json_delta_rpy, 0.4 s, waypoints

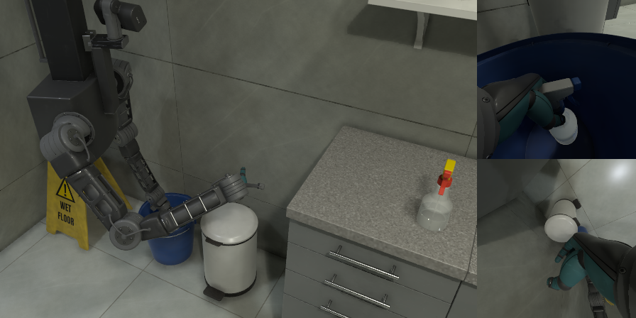R 560 -68 758, 4 100 -1, -15 0 -99, 23, tips 15 21 125, 15 73 125, 7 44 74, -10 41 66. L 209 223 143, -2 -36 -93, -99 -13 7, 24, tips 16 -27 124, 22 -65 125, 3 -67 124, -12 -61 122. Base. Camera 685 -1329 1759, -9 80 -59, 99 10 -1

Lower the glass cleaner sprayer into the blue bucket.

{"right": {"position": {"x": 0.3, "y": -0.1, "z": 0.2}, "thumb": {"thumb_x": 0.1, "thumb_y": -0.2, "thumb_z": 0.0}, "middle": {"middle_x": 0.0, "middle_y": -0.5, "middle_z": -0.7}, "ring": {"ring_x": -0.1, "ring_y": 0.4, "ring_z": -0.2}}, "left": {"position": {"x": -0.5, "y": 0.5, "z": -1.5}, "rotation": {"roll": 0.1, "pitch": 0.2, "yaw": 0.0}, "grip": 0.59, "thumb": {"thumb_x": -0.9, "thumb_y": 18.6, "thumb_z": 0.1}, "index": {"index_x": -0.9, "index_y": -16.1, "index_z": -0.1}, "middle": {"middle_x": 0.1, "middle_y": -14.1, "middle_z": 1.0}, "ring": {"ring_x": 0.0, "ring_y": -16.1, "ring_z": 0.0}}, "base": {"forward": 0.2, "left": -0.1, "turn_left": 0.0}}
